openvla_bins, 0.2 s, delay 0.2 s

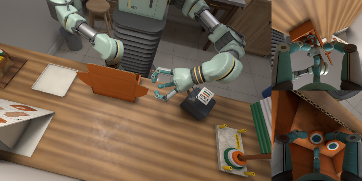R -115 -38 704, -10 48 87, 97 22 -1, 52, tips 0 -36 139, 28 16 134, -29 16 135. L 80 -14 543, -79 22 58, -12 86 -49, 38, tips 0 27 132, 23 -13 133, -24 -13 133. Base. Camera 633, 11 -48 -87

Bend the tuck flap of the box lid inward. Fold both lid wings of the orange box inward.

133 109 98 124 114 109 103 128 128 128 127 128 128 128 128 128 128 128 128 128 128 128 68 128 128 128 128 128 128 128 128 128 128 128 128
